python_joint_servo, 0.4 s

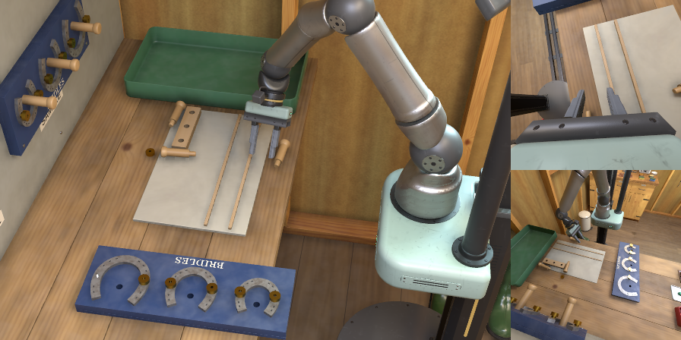R joints 4 31 -27 118 50 61 33, 448 -80 83, 6 53 -85, 99 -14 -2, 41. Torso joints 522. Base. Camera 193 1322 1373, 14 -71 -69, -98 -19 0
arm.servo_j([0.075, 0.534, -0.468, 2.065, 0.878, 1.072, 0.579])
arm.gripper.move(0.041)
torso.move(0.522)
base.move(0.000, 0.000, 0.000)

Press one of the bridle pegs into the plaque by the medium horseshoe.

arm.servo_j([0.283, 0.616, -0.480, 2.001, 0.844, 1.222, 0.370])
